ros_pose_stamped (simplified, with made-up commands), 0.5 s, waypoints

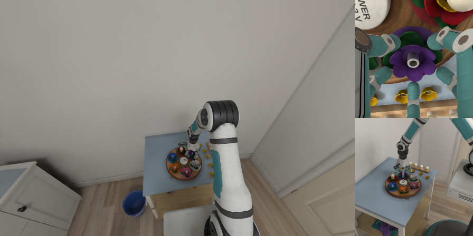R 569 -15 56, 3 -5 -100, 55 -84 6, 63, tips 0 -39 146, 38 -12 147, 23 32 147, -24 32 147, -38 -12 147. Base. Camera 28 176 873, 77 -10 -63, -13 -99 0
pose: {position: {x: 0.5690, y: -0.0148, z: 0.0563}, orientation: {x: 0.958, y: 0.285, z: 0.008, w: 0.027}}
gripper: {position: 0.0632}
thumb: {thumb_x: 0.0000, thumb_y: -0.0392, thumb_z: 0.1461}
index: {index_x: 0.0378, index_y: -0.0123, index_z: 0.1468}
middle: {middle_x: 0.0235, middle_y: 0.0321, middle_z: 0.1470}
ring: {ring_x: -0.0238, ring_y: 0.0320, ring_z: 0.1467}
little: {little_x: -0.0378, little_y: -0.0121, little_z: 0.1469}
base: {forward: 0.0000, left: 0.0000, turn_left: 0.000}

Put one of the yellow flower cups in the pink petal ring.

pose: {position: {x: 0.5527, y: -0.0250, z: 0.0837}, orientation: {x: 0.959, y: 0.282, z: 0.011, w: 0.031}}
gripper: {position: 0.0643}
thumb: {thumb_x: 0.0000, thumb_y: -0.0406, thumb_z: 0.1471}
index: {index_x: 0.0381, index_y: -0.0123, index_z: 0.1467}
middle: {middle_x: 0.0237, middle_y: 0.0323, middle_z: 0.1470}
ring: {ring_x: -0.0239, ring_y: 0.0331, ring_z: 0.1467}
little: {little_x: -0.0386, little_y: -0.0124, little_z: 0.1469}
base: {forward: -0.0003, left: 0.0004, turn_left: 0.000}
